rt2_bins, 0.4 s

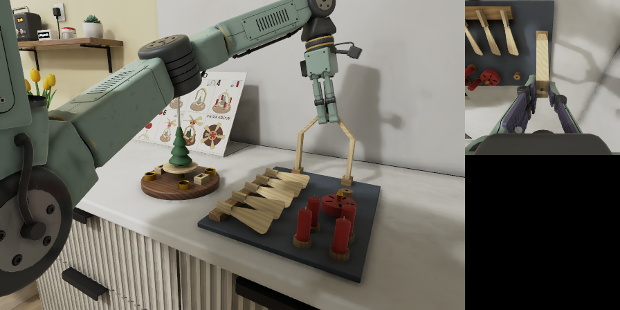R 810 -258 173, -4 -24 -97, 99 -16 0, 19. Base. Camera 101 -291 268, 89 35 -28, 37 -93 2

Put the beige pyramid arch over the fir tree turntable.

0 128 128 136 128 128 128 255 128 128 128
